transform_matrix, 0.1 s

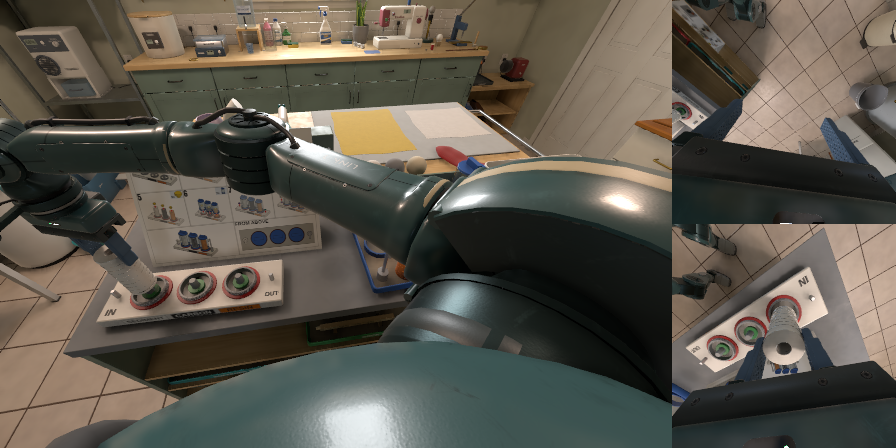R 564 32 1040, 0 0 -100, 82 57 0, 49. L 330 419 1206, 0 0 -100, 0 100 0, 110. Base. Head -45 46. Camera 87 -57 1404, 49 -49 -72, -71 -71 0
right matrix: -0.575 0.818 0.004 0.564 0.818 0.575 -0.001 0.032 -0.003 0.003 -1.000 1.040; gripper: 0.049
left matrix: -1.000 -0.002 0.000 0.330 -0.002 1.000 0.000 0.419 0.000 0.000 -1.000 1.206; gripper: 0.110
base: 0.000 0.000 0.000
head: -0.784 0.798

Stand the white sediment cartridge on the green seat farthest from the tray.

right matrix: -0.575 0.818 0.002 0.564 0.818 0.575 -0.004 0.032 -0.005 0.000 -1.000 1.033; gripper: 0.042
left matrix: -1.000 -0.002 0.001 0.330 -0.002 1.000 0.000 0.419 -0.001 0.000 -1.000 1.206
head: -0.782 0.798
